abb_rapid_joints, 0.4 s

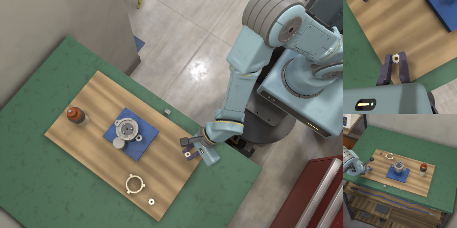R joints 48 41 35 129 40 -41 151, 549 -189 49, 65 -26 -71, -37 -93 0, 16. Torso joints 517. Base. Camera 660 -175 975, -19 -14 -97, -59 81 0
MoveAbsJ [48.3,40.7,34.9,129.2,39.9,-40.8,151.1], vmax, fine, tool0;
g_MoveTo 16.2;
Set_torso [517.2];
Set_base [0.0,0.0,0.0];

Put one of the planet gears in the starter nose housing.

MoveAbsJ [50.0,32.4,30.4,121.5,41.8,-22.7,140.4], vmax, fine, tool0;
g_MoveTo 0.0;
Set_base [-0.2,0.0,0.0];
